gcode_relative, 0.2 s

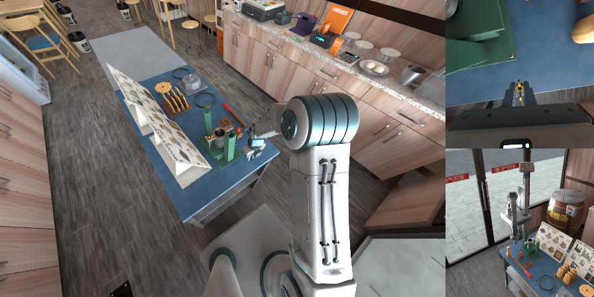R 299 438 816, -1 0 -100, 100 -7 -1, 16. Base. Head 56 59. Camera -38 207 1532, 29 43 -85, 83 -56 0

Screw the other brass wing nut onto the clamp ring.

G91 G1 X-0.5 Y5.4 Z53.1 A0.2 B-0.1 C3.0 S0.3
